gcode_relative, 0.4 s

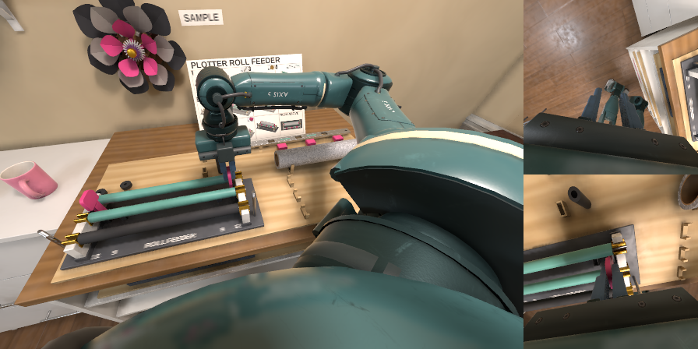R 384 -237 960, 0 1 -100, -52 -86 -1, 7. L 331 331 1051, 0 0 -100, 34 -94 0, 32. Base. Head -45 45. Camera 87 -57 1296, 50 -50 -71, -71 -71 0

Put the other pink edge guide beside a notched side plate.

T1 G91 G1 X-0.1 Y0.0 Z-4.8 A0.0 B0.0 C0.0 S0.2
